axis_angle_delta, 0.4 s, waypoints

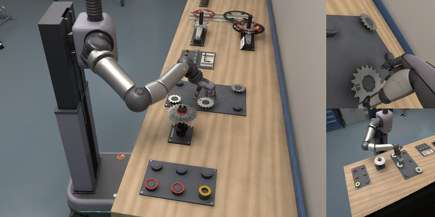R 522 -121 43, 2 0 -100, 100 0 2, 56, tips 13 -8 104, 12 84 105, 5 36 62, -8 34 55. Base. Camera 342 -1313 916, -1 79 -62, 100 1 0

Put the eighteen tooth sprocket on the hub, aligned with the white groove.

position: 0.1 -0.1 -2.2; rotation: -0.63 -0.53 -0.56 0.1; gripper: 5.6; thumb: 0.0 0.0 0.0; index: 0.0 0.3 -0.1; middle: 0.0 0.0 0.0; ring: 0.0 0.0 0.0
base: 0.1 0.0 0.0
